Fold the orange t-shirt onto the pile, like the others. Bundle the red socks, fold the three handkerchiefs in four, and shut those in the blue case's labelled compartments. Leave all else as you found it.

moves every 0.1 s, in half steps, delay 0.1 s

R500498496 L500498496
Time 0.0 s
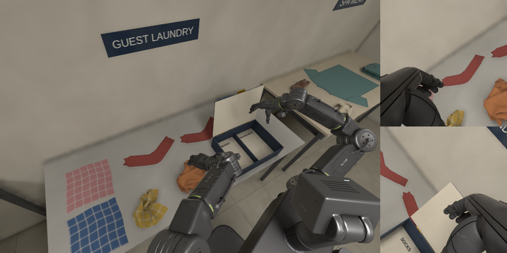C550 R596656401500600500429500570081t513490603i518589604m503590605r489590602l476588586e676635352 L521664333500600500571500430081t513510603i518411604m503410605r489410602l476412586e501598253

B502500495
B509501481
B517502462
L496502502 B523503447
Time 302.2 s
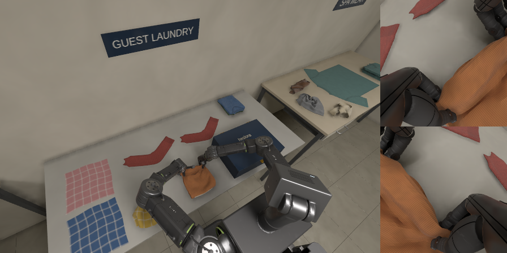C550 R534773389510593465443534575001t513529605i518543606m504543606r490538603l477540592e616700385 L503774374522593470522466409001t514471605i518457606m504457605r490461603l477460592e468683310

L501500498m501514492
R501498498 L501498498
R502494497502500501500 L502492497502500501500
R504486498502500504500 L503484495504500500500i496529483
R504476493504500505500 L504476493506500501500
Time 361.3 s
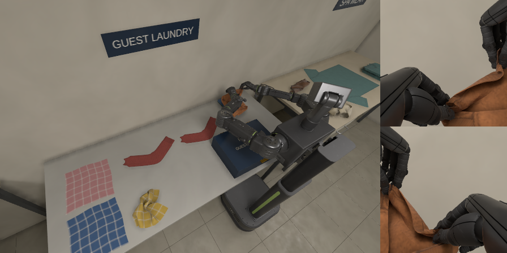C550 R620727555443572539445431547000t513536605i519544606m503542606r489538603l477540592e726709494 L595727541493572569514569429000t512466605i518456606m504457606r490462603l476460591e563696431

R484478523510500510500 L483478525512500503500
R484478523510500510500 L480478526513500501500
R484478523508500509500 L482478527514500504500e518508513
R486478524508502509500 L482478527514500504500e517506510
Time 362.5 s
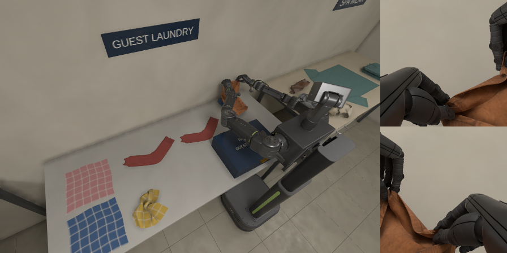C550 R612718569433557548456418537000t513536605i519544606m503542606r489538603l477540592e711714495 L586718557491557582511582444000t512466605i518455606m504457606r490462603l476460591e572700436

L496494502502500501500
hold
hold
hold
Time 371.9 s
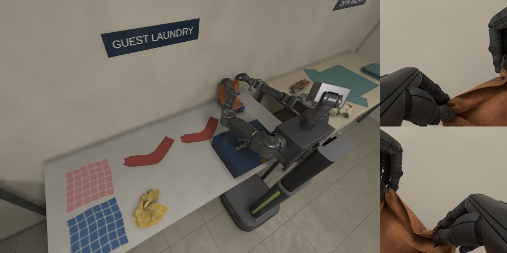C550 R611718570433557548457418537000t513536605i519545606m503542606r489538603l477540592e711715495 L586717555491557582511582444000t512466605i518455606m504457606r490462603l476460591e569700435

R519522467498500496500 L519522467494500499500
R521518464496500495500 L521518464490500497500e482492487
R522516462496500495500 L521516464490500497500
R522516462496500495500 L521514464489500498500
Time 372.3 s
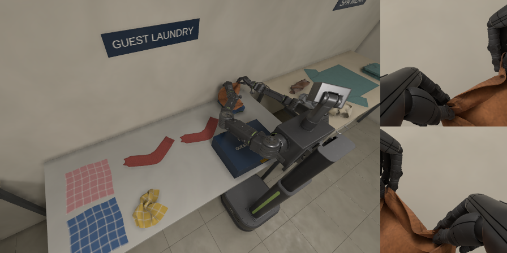C550 R614721565434558547455419538000t513536605i519545606m503542606r489538603l477540592e715718493 L589721550491559580512580442000t512466605i518455606m504457606r490462603l476460591e567700433

R521516464e532500493 L521514464491500499500
R518518464498500496500e530500492 L521516464489500498500
R518520464496500495500e528502491 L520518465490500497500
R518522464496498495500 L517520466490500497500
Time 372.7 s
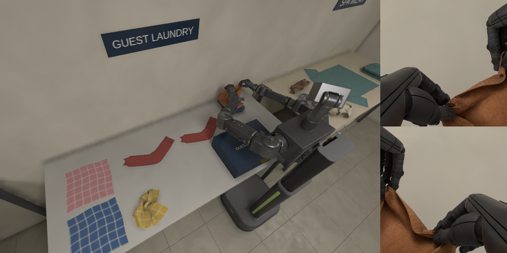C550 R619725558436561546453421540000t513536605i519545606m503542606r489538603l477540592e723719491 L594725543491565576513576436000t512466605i518455606m504457606r490462603l476460591e563699430

R518524464496498495500 L517522466489502498500
R517524466496500495500 L517524466488502497500
R517524466496500495500 L517524466488500497500
R517524466496500495500 L517526466488500497500
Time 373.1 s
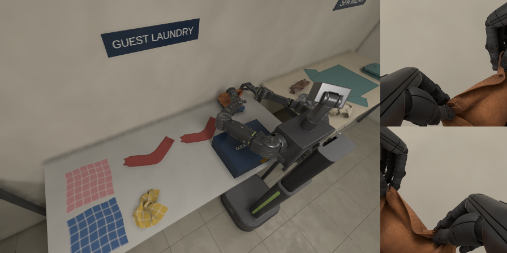C550 R622729553437564544451423542000t513536605i519545606m503542606r489538603l477540592e727720489 L596728538493569572513572432000t512466605i518455606m504457606r490462603l476460591e562699429

R516526468 L518526469489500498500e497496498
R515528470498500496500 L514528471489500498500e498498499
R514532471498500496500 L513528473488500497500
R513532473498500496500 L512532475488500497500
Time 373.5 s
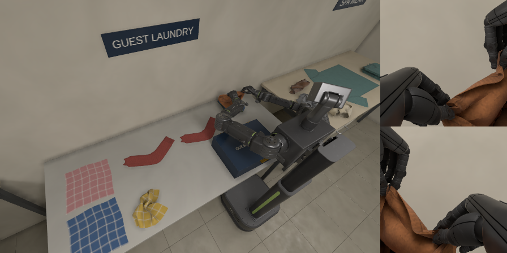C550 R625735547439567543449425543000t513536605i519545606m503542606r489538603l477540592e732723485 L600734532493574567515567427000t512466605i518455606m504457606r490462603l476460591e561699427

R512534475498500496500 L512534475488500497500
R511534477498500496500 L511534477489500496500
R511536477498500496500 L511534477488500497500
R511538477498498496500 L511536477488500497500
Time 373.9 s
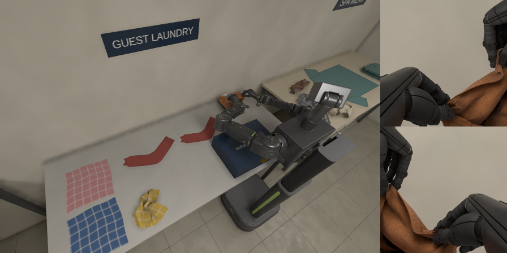C550 R627741543440568542448427545000t513536605i519545606m503542606r489538603l477540592e734726482 L602740528495579561516561422000t512466605i518455606m504457606r490462603l476460591e560701427

R511536477498498496500 L510536478489500498500
R510536478498500496500 L512536479488500497500e503506502
R510538478 L511536481488500497500e505506503
R508538482497500498500 L510536483488500497500e506502506
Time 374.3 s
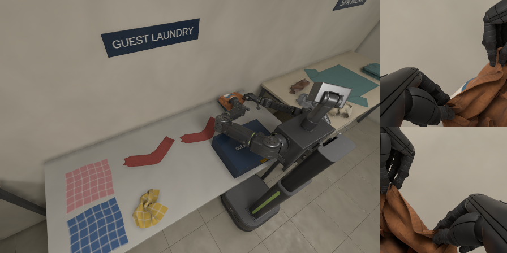C550 R629748539442570541446429546000t513536605i519545606m503542606r489538603l477540592e735729479 L604747525496584555517555418000t512465605i518455606m504457606r490462603l476460591e561703427

R507534483 L506534485488500497500
R506532485 L505532487489500498500
R505526487499500497500 L504526489492500498500
R504516493
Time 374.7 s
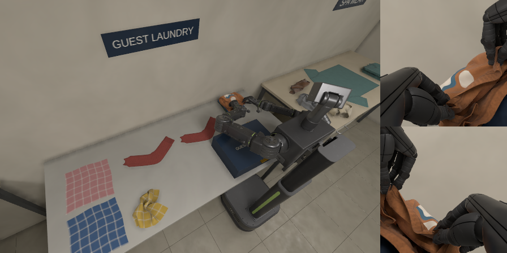C550 R631754537442571539446430547000t513536605i519545606m503542606r489538603l477540592e736733475 L605754522497587549517549414000t512465605i518455606m504457606r490462603l476460591e562704427

L501506494
hold
R499498497
hold
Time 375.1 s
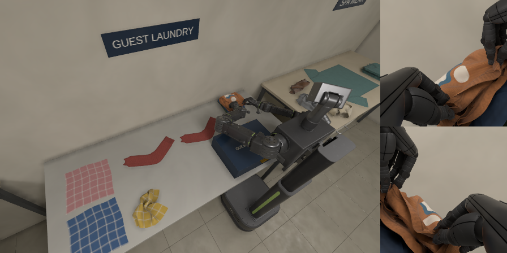C550 R631756536443572539445431547000t513536605i519545606m503542606r489538603l477540592e736733475 L606755522497588548518547414000t512465605i518455606m504457606r490462603l476460591e562704427

hold
hold
L500498500
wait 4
R496482502498500499500 L496484502
R492466509498500496500 L492468509504500500500
